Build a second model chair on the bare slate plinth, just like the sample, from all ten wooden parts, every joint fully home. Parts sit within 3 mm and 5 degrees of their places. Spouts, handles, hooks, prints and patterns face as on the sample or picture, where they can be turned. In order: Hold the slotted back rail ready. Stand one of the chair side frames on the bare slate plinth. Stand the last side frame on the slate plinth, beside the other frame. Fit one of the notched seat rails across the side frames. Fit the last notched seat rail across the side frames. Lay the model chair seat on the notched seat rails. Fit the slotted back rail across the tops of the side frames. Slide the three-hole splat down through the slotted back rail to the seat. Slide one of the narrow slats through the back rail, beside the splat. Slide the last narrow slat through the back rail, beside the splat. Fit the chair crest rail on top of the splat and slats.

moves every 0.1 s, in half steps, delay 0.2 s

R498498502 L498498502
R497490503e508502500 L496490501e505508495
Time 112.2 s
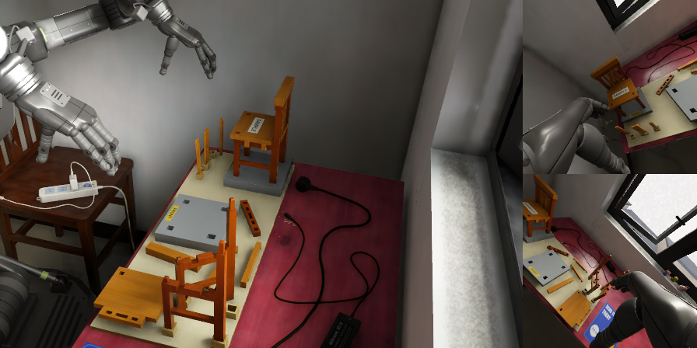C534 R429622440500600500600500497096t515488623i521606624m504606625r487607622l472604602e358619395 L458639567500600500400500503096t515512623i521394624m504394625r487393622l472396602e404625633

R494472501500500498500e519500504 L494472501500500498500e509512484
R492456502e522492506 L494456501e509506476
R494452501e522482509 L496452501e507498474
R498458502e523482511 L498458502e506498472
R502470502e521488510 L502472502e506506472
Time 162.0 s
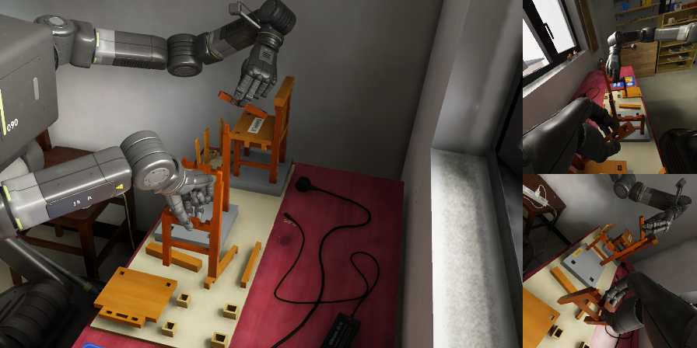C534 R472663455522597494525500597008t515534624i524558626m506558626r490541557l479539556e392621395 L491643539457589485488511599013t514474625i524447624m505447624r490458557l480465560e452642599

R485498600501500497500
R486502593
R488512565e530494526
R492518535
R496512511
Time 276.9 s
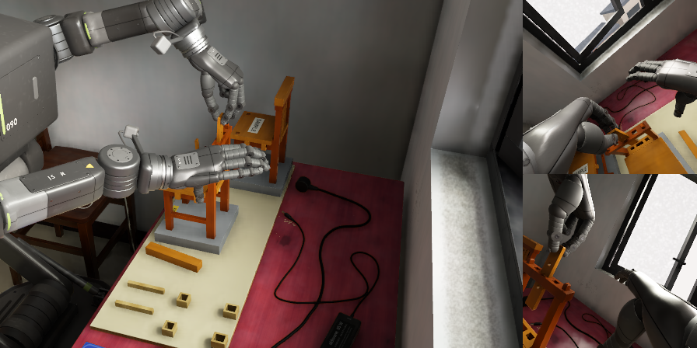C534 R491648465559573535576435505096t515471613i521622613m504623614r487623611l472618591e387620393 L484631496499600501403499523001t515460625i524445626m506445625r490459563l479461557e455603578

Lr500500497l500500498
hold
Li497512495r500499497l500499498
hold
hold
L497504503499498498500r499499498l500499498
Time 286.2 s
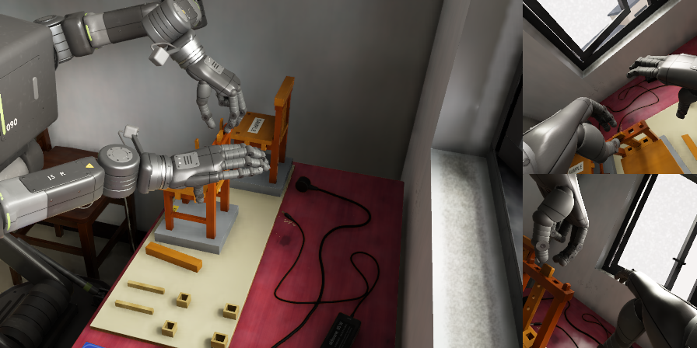C534 R491648465559573535576435505096t515471613i521622613m504623614r487623611l472618591e387620393 L483635496503600498402504519020t515471624i524437625m506436625r490459566l479460559e456605580

hold
Lt500497501i500505500m500505500
hold
L499498503t500496501i500506500m500506500
Lt500494500i500506500m500506500
Lt500494500i500506500m500506500
Lt500494500i500506500m500506500
Lt500494500i500505500m500505500
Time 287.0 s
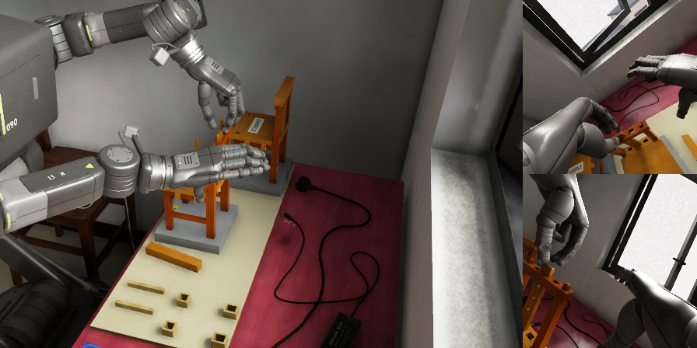C534 R491648465559573535576435505096t515471613i521622613m504623614r487623611l472618591e387620393 L483635497503600498402504519009t515467625i524443626m506442626r490459566l478461560e456605580

Li500502499m500501499
Lt501488496i498506497m500506497r500500499l500500499
Lt502481492i497510496m499509495r500500497l501499498
Lt503476489i497510495m499512494l501499497
Lt502484494i499506497m500507497r500500497
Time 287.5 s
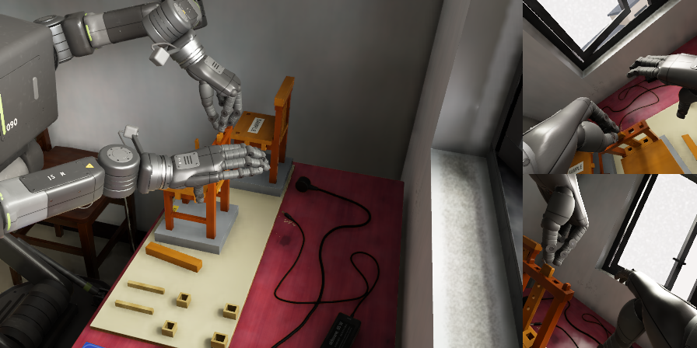C534 R491648465559573535576435505096t515471613i521622613m504623614r487623611l472618591e387620393 L483635497503600498402504519000t515459625i523451625m506449625r490459566l478461559e456605580

Lt501493497i500500499m500502499r500500497l501500498
Lt500499500i501497501m500499501r500500497l500500498
Lt500499499m499498501r500499498l500500498
Lt500497499m500499501r500499500l500499500
Lr500500501l500500501
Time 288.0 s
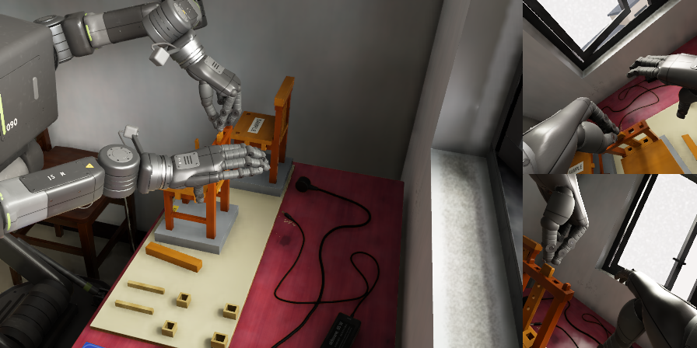C534 R491648465559573535576435505096t515471613i521622613m504623614r487623611l472618591e387620393 L483635497503600498402504519000t514459624i523452625m506451625r490459561l479460556e456605580

Lt500495499i500499500m500501500
L499500503t500496499m500501499
L499504503
L499510503t500497498i501498500r500500501
L499512503
L499512503t500496499i501499500
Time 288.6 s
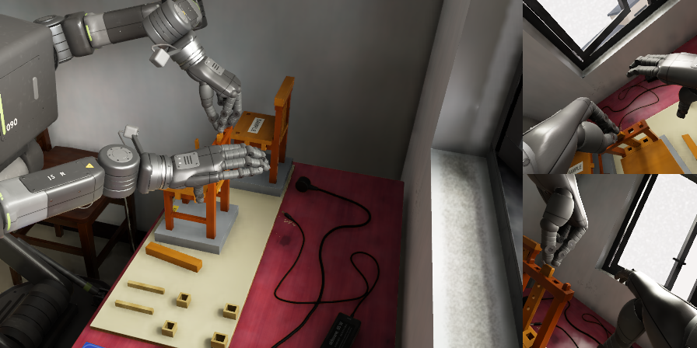C534 R491648465559573535576435505096t515471613i521622613m504623614r487623611l472618591e387620393 L483636497503600498402504519000t514459624i523452625m506450625r490459561l478460556e456606580

L498512501t500495499m500501500r500500499
L496512502
L496518502t501487496i499502499m500504499
L497520503t503476490i497507496m499508496l500500499
L497520503t505467484i496511494m499512494r500499498l500499498
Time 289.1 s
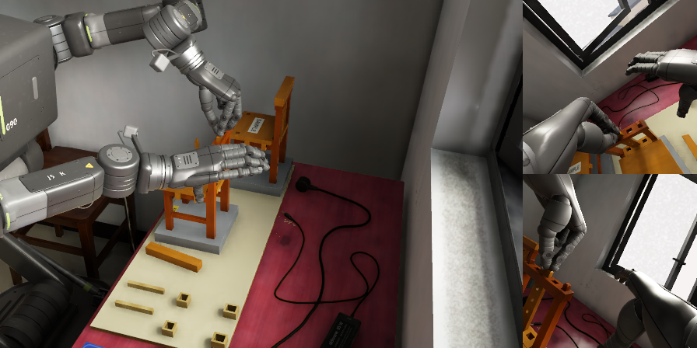C534 R491648465559573535576435505096t515471613i521622613m504623614r487623611l472618591e387620393 L484638497504600498402505518000t514459624i524453625m506451624r490459561l479460556e456607580

Lt504470485i497510494
Lt505469484i496511494r500499498l501499498
L499518503t505468483i494514493m499513493r499499498l500499498
Lt503475487i493511495m499510495
Lt502480491i494509497m500508497l500500499
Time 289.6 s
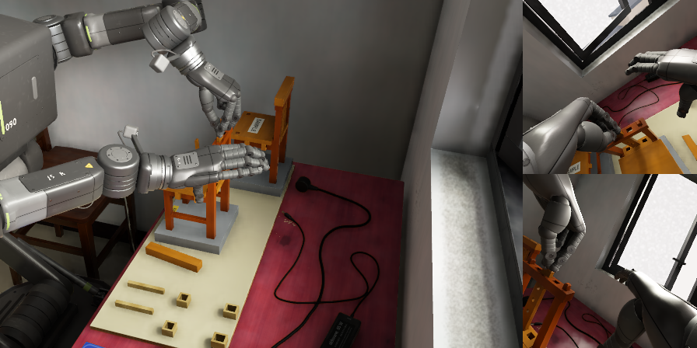C534 R491648465559573535576435505096t515471613i521622613m504623614r487623611l472618591e387621393 L483639497504600498402505518000t515455623i526453624m505454623r490458559l478459554e456608580

Lt502485494i497507497m499505498l501501500
Lt500496499i500502499m499499501r500501502l501501502
L498512501t500498499i499500499m499497501r500501503l501501503
L499486503t500497499i499500500m500498501r500501504l500501504
L499468503t501491497i498503498m500501500
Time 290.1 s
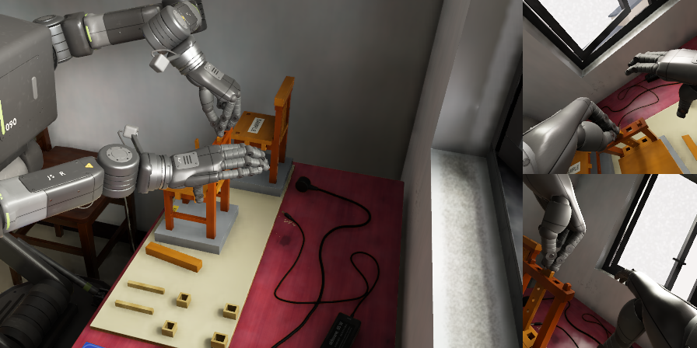C534 R491648465559573535576435505096t515471613i521622613m504623614r487623611l472618591e387621393 L483639497504600498402505518000t515455624i524452625m505454623r490458559l479460553e456608580

L496470502t502483493i498507496m500506497r500500501l500500501
L495484503m500505497r500500499l501499499
Lt502487495i498505497m500504498
Lt501492497i499503499m500501500
Lt501491496i499503498m500502499
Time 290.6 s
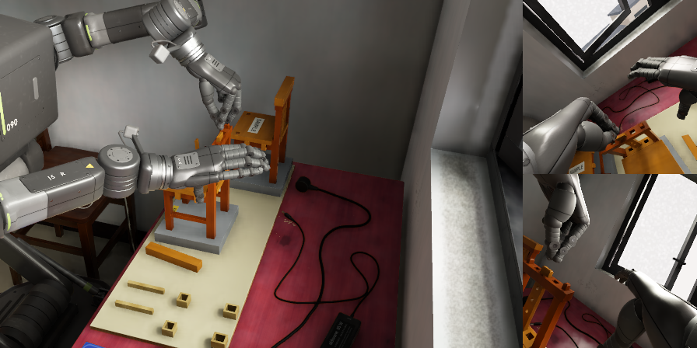C534 R491648465559573535576435505096t515471613i521622613m504623614r487623611l472618591e387620393 L483634497503600498402504519000t515455624i524452625m506453623r490459562l479460556e456605580

Lt501488496i498505498m500503499
Lt500494498i499498501m499505496
Lt500514503i500478505m498509486r500500501
Lt500530503i498457502m498509469r500500502l500501501
Lt497551500i494451498m499503458r500501503l501501502
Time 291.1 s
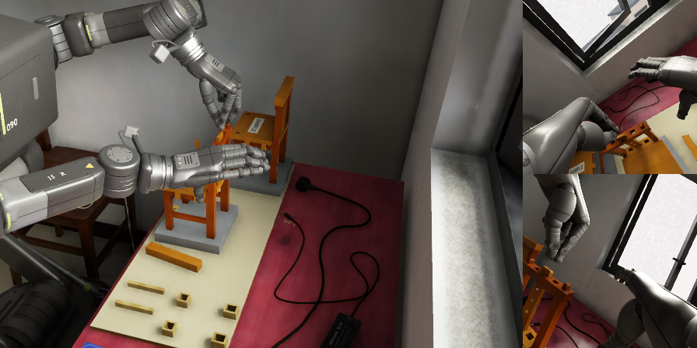C534 R491648465559573535576435505096t515471613i521622613m504623614r487623611l472618591e387620393 L483634497503600498402504519000t515455624i523451625m506453623r490459561l479460555e456605580

Lt500547496i495467496m501495467r500501503l501502503
Li495481495m501493483r500501503l500501502
Lt501513497i496493498m501497494r500500502l500500502
hold
Lt499500500m501501499
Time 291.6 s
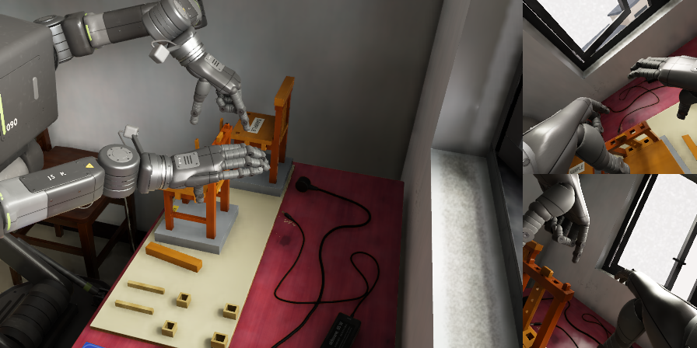C534 R491648465559573535576435505096t515471613i521622613m504623614r487623611l472618591e387620393 L483634497503600498402504519070t516511623i518396625m505456576r490460565l479462558e456605580

L499498507t499492502i499502501
L496498544t500487502i500505501
L494498587t500484501i500511501e489506580
L493498609501502502500t500488500i500514501e480508604
L493498613t500491500i500512500
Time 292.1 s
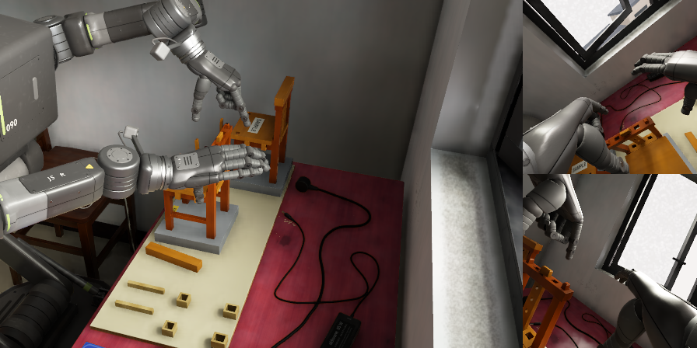C534 R491648464559573535576435505096t515471613i521622613m504623614r487623611l472618591e387620393 L483634502504600499402504519060t515503625i515400625m506457575r490460566l479461559e455606583

L492498612501502502500t500489500i500511500
L491496610501504502500t500486500i500510500
L492498607i500511500
L493500609501502502500t500491500i500511500e443520595
L492504607501502502500t500491500i500512500e436518589
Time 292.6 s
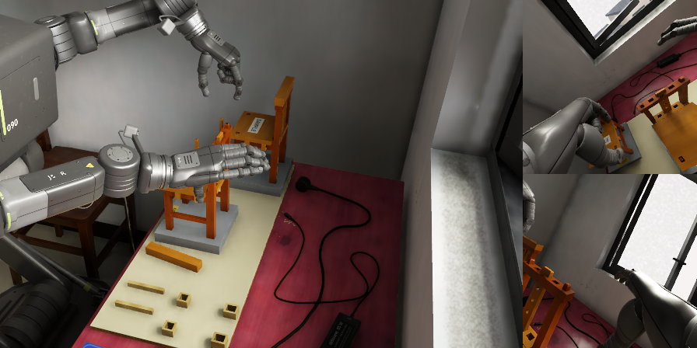C534 R491648465559573535576435505096t515471613i521622613m504623614r487623611l472618591e387621393 L481634533503600499402503521032t515485625i515419626m506457575r490460566l479461559e447610611

L493512603t500491500i500512500
L494530591501502502500t500495500i500506500
L495550579t500496500i500505500
L495568571501502502500t500497499i500505499
L495580564t501488497i502514496m500500498r500500498l500500499
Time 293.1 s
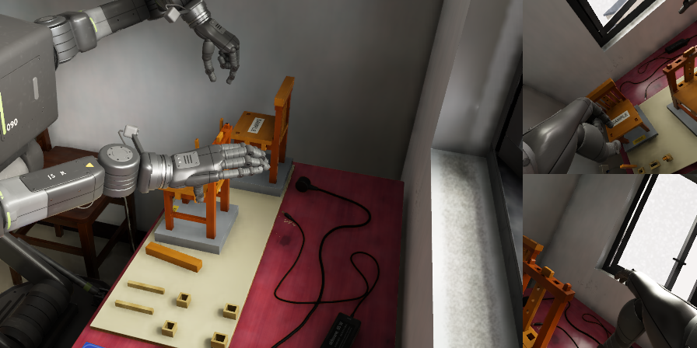C534 R491648465559573535576435505096t515471613i521622613m504623614r487623611l472618591e387621393 L480639560501600499403501523013t515473625i516434626m506457574r490460566l479461559e430617634

L495588560502502499500t500498500i499500500m500499500r500500501l500500501
L495586555500504500500r500500501
L496580544r500500501l500500501
L496568529i500498500
L496540511502500499500
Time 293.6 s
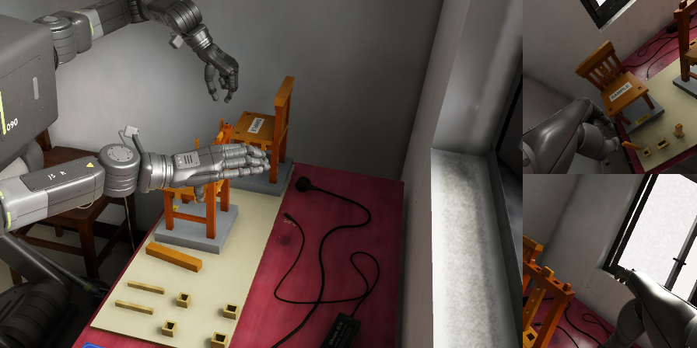C534 R491648465559573535576435505096t515471613i521622613m504623614r487623611l472618591e387621393 L479662577500600499403500525007t515469624i515437625m506456574r490460566l479461560e412624647

hold
hold
hold
hold
L498498501
hold
